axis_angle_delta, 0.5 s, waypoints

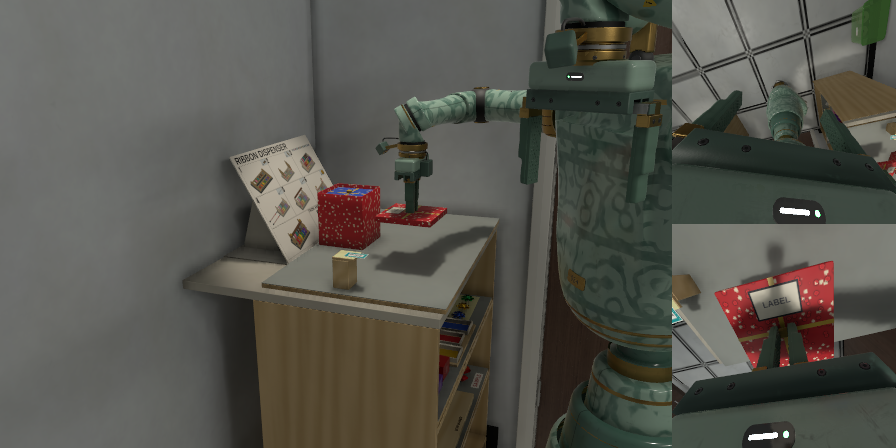R 371 -367 151, 0 0 -100, -55 -84 0, 12. L 379 379 368, 1 0 -100, 50 -86 0, 110. Base. Camera 700 948 502, -11 -95 -28, -99 12 -3

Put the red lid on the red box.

right position: 4.9 -7.4 7.0; rotation: -0.55 -0.34 0.76 0.7; gripper: 0.0
base: 0.0 0.0 0.0
